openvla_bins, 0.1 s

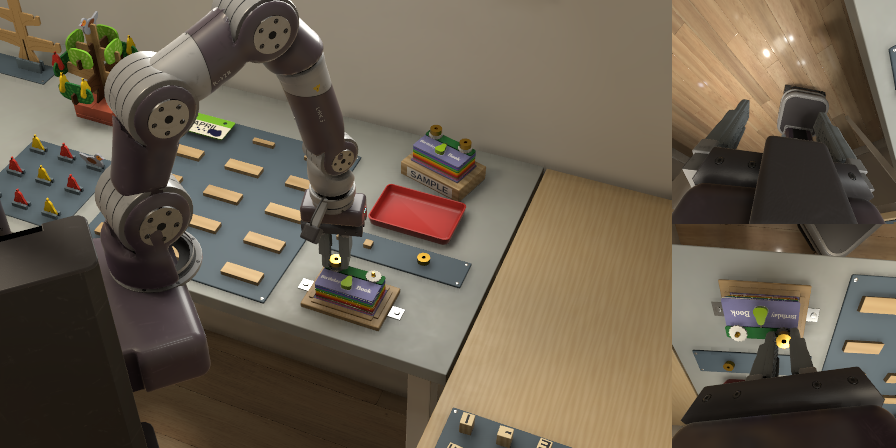R 0 53 1652, 4 73 69, -98 -10 16, 20. L -782 -2 1689, 3 73 68, 94 -26 24, 94. Base. Camera 1235, -3 -73 -69

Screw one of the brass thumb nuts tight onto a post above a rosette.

128 128 128 130 159 158 38 128 128 128 128 128 128 255 128 128 128
